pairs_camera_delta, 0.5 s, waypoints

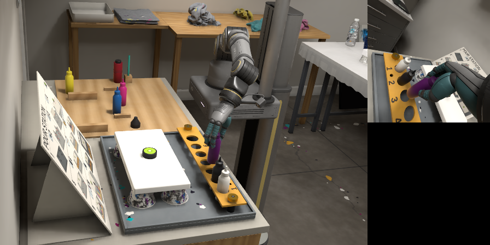R 90 55 1242, -17 92 36, -59 20 -78, 25, tips 12 20 104, 18 58 105, 3 57 105. Base. Camera 741, 10 -89 -45

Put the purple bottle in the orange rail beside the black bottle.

position x=+0 y=+15 z=+6 rotation rx=-0.2 ry=-0.3 rz=-0.1 grip=-15 thumb thumb_x=+2 thumb_y=+21 thumb_z=-7 index index_x=-1 index_y=-14 index_z=-4 middle middle_x=+1 middle_y=-7 middle_z=-2 | base forward=+0 left=+0 turn_left=+0.0
